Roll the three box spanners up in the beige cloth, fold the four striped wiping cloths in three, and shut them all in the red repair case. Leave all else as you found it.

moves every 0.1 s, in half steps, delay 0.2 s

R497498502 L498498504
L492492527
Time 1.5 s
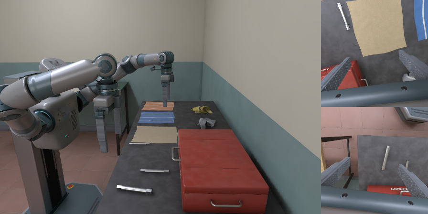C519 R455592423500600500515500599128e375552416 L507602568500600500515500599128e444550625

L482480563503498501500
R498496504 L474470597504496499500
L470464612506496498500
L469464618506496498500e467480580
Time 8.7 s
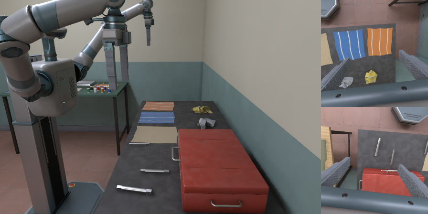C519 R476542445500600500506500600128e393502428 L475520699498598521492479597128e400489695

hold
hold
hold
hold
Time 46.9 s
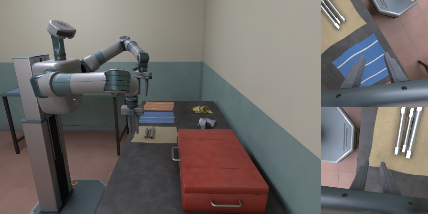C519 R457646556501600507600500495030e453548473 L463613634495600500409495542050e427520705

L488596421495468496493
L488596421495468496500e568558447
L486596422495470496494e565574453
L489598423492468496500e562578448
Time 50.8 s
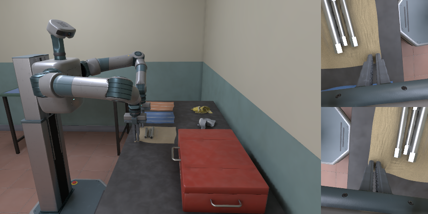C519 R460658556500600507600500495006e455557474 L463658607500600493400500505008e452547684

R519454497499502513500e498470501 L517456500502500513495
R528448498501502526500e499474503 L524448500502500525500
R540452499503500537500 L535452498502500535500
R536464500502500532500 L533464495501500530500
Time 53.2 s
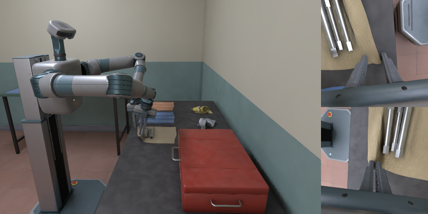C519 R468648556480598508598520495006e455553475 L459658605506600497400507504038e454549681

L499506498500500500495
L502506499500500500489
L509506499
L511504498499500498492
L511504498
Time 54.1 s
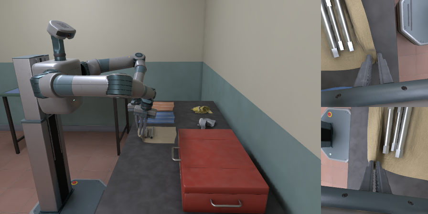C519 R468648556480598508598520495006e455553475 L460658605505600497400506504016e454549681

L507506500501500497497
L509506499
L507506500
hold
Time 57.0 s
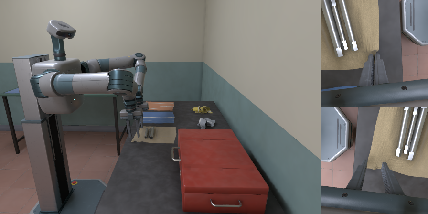C519 R457651557507600503600493496038e455548477 L463658605507600497400507504004e454549681

hold
hold
hold
hold
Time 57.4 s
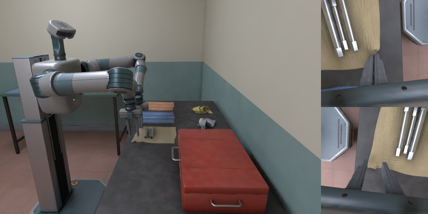C519 R457651557507600503600493496038e455548478 L463658605507600497400507504002e454549681

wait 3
R500500500
hold
hold
R498498501
hold
hold
R496520498
R494540495
R496544493
R498530497
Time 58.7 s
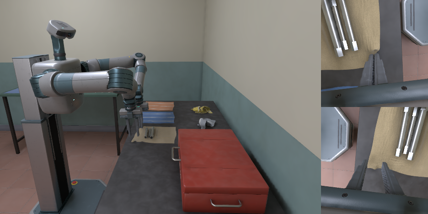C519 R456652557507600503600493496038e456550478 L463658605507600496400507504002e454549681

R499518498
R499512498
R499508498
R500504500500500500494
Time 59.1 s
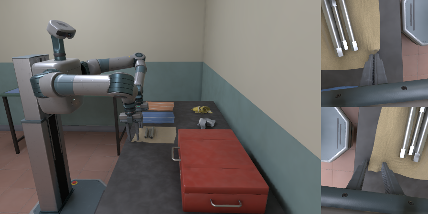C519 R456658556507600503600493496038e456554478 L463658605507600497400507504002e454549681

hold
R504504499499500498493
R507504500
R509504499501500497493
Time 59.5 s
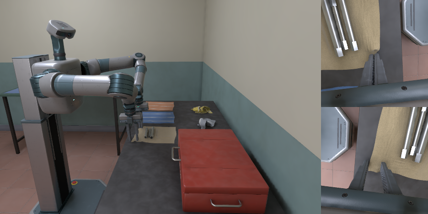C519 R456658556506600503600494496027e456554478 L463658605507600496400507504002e454549681

R511504498
R509504499502500499494
R511504498
R509504499500500500494
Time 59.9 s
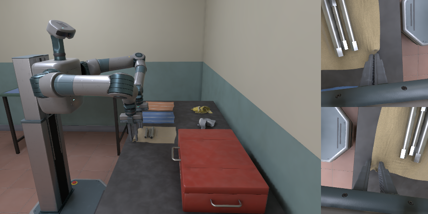C519 R457658556507600503600493496015e456554478 L463658605507600496400507504002e454550681

R512504499
R507504500501500497497
R507504500
R504504499499500498495
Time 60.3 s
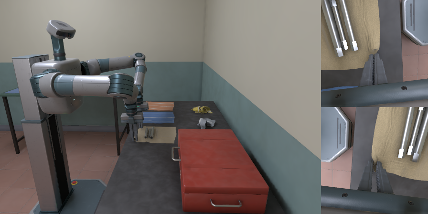C519 R458658556506600503600494496005e456554478 L463658605507600496400507504002e454549681

R506504498500500500500
hold
R503504498
hold
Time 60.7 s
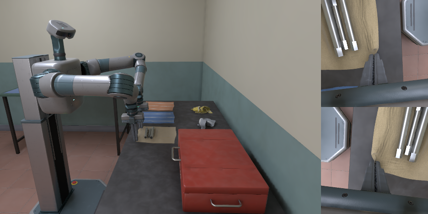C519 R459658556507600503600493496002e456554478 L463658605507600496400507504002e454549681

hold
hold
R502498499501500504500 L500498500499500506500
R504490499503500508500 L503490501498500508500
R506482498504500509500 L503482501498500511500
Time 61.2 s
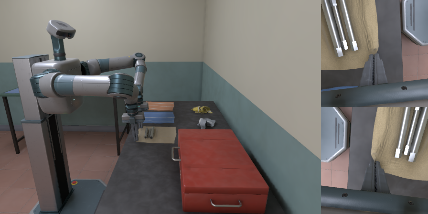C519 R460658556507600503600493496002e456554478 L463658605507600496400507504002e454549681

R504476499503500512500e495484489 L503474501498500511500
R509472499502500513500 L506470498500500514500
R514470500502500518500 L512470499500500517500
R519468499501500519500 L517470500501500519500e503486491
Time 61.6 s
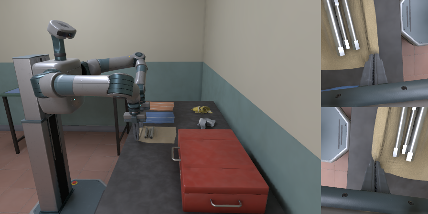C519 R461656556501600505600500496002e455552476 L464656605501600495400501504002e453548682

R522470497502500521500 L519470499500500522500
R524472496502500521500 L521472498500500522500
R524476496502500521500 L521476498500500522500
R525478498502500521500 L523478499502500521500
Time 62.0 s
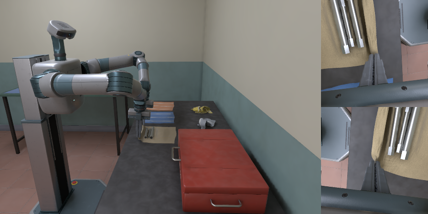C519 R464651556489599506599511496002e455551475 L467650605489599495401489504002e454546681

R524482496501500519500 L523480499501500519500
R518486498 L516486499
R508492497500500507500 L506492501500500507500
hold
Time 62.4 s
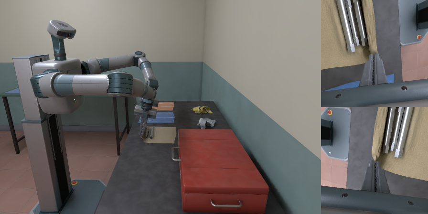C519 R469647555478597507597523496002e455552476 L471647605477597495403477503002e455547679

hold
hold
hold
hold
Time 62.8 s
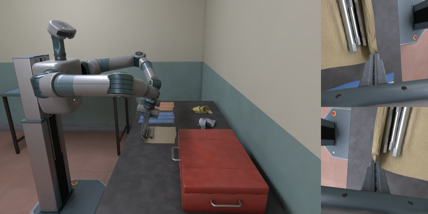C519 R470647555476597506597525496002e455552477 L472646605475597495403475503002e455547679

R509500499499500513500 L510500500502500511500
R519500497500500524500 L519502499502500525500
R529502497502500535500 L528502498502500535500
R531502496501500538500 L529504500501500538500
R527506496502500535500 L528504498502500535500
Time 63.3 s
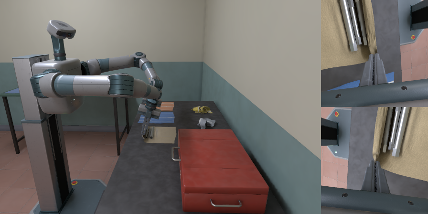C519 R472647555468594506594533496002e457556480 L474647605467594496406467503002e457551675

R525506498501500533500 L524506500502500532500
R522510497501500530500 L522508500502500532500
R522510497501500530500 L522510500501500530500
R519512497502500528500 L519512499502500528500
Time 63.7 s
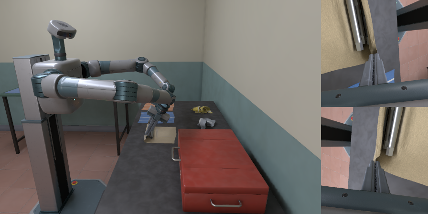C519 R477648555448585507585552497002e459565489 L479648605448585496415448503002e461559665

R516512499501498523500 L516512499501502523500
R513510498500498522500 L513510498502502521500
R511508498500498517500 L512508499501502519500
R504506499499500513500 L506506498502500513500
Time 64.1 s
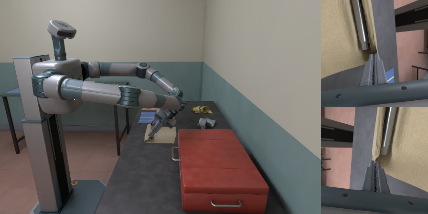C519 R481650554435575508576565497002e461573500 L483650605435576497424435503002e464568654

hold
R497500499
hold
hold
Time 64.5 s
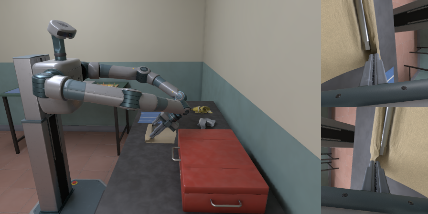C519 R482651554430571508571571497002e461577506 L484651605429570497430429502002e464572649

hold
hold
hold
R496498498
hold
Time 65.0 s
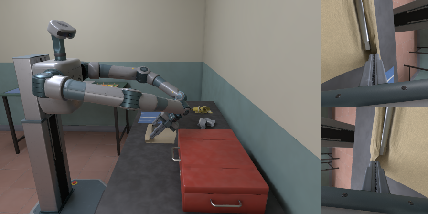C519 R482651554430571508571571497002e461577506 L484651605429571497429429502002e464572649

hold
R502498496501500497500 L503498501501500497500
R509500496501500494500 L511500502499500496500
R514502495500500493500 L516502502500500493500
R517502496499500491500 L517504500499500491500
R515506497498500489500 L516506499499500488500
R513508498499500488500 L514508500499500488500
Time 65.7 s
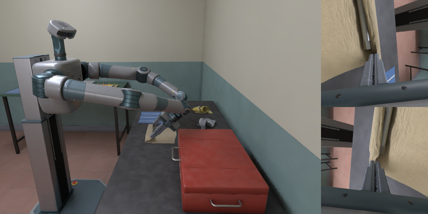C519 R484652554432573508573569497002e461576506 L486652605431572497428431502002e464571649

R512512497499500488500 L513510501501500487500
R512512497499500488500 L512512499501500487500
L507508500
hold
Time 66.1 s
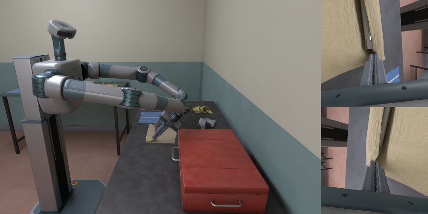C519 R487654554436577508577564497002e461575505 L489653605436577497423436503002e464570650

hold
hold
R497498499500498500512 L498498501500502500512
hold
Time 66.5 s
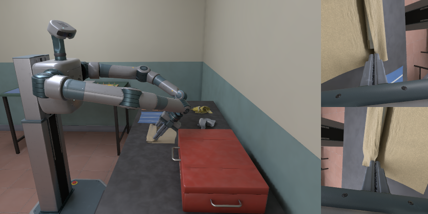C519 R488654554438578508578562497002e461575505 L490654605438579497421438502002e464570650

hold
hold
hold
hold
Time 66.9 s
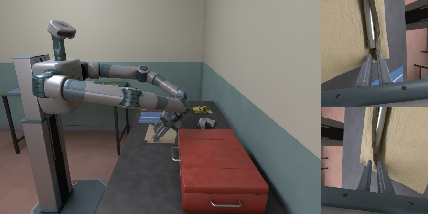C519 R488654554438578507578562497014e461575505 L490654605438578497421438503014e464570650

R499498498501500497500 L499496498
R509492499499500491500 L509490499499500491500
R521484498499502484500 L521484498499500484500e501472504
R528476498500502478500 L528478498500498478500
R530476499500500476506 L532476498499498477506
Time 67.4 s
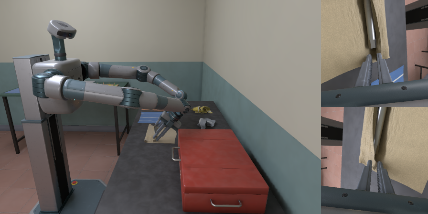C519 R490654554441581507581559497014e461573504 L492654605441581497419441503014e464568651

R538478496500500471500 L537478497498500472500
R545480496499500467512e501456480 L545480496498500465506
R551482497499500462500 L551482497499500462500
R551480497499500462518 L553480496497500461506
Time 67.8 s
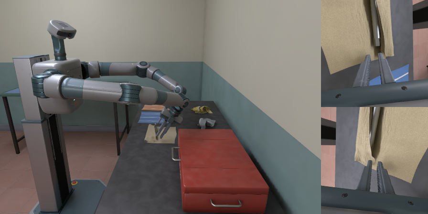C519 R497650553455589507589545497014e461566499 L498650605455589497411455503026e464560655

R551480497499500462500 L553480496499500462500
R553480496499500462506 L553480496497500461506
R553480496497500461500 L554482497499500462500
R550480495499500462500 L549482498497500463500
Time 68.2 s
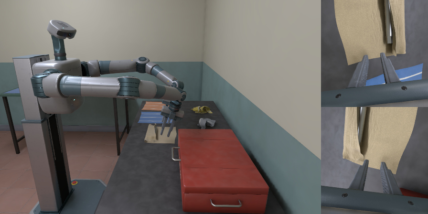C519 R506647553476597506597524497038e460558494 L508647604476597496403476503038e463553659

R535484498499500474500 L533484499499500474500
L516490499
hold
hold
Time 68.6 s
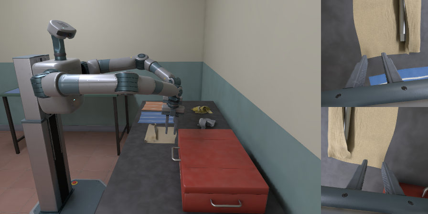C519 R513645553492600505600508497038e460553491 L515645604492600496400492504038e461549663

hold
hold
R499520496499500498500 L509518499
R506542491 L519540497
R509560489497500499500 L528560495502500499500
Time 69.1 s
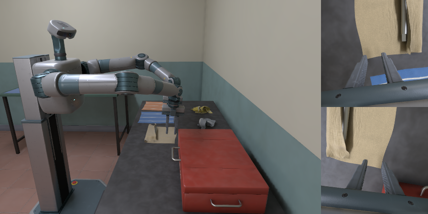C519 R513645552493600505600508497038e460554491 L515645604493600496400493504038e461549662

R511560488 L530562494
R506546491 L521546498502500499500
R501528494 L509528499502500499500
R497518499 L500516500
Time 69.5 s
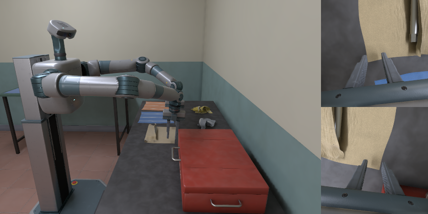C519 R515655551493600504600508496038e460560493 L520655603492600496400492504038e463557657

R497512499 L497512499
R497508499 L497510499
R499504498500500500495 L497506499500500500495
R497504499
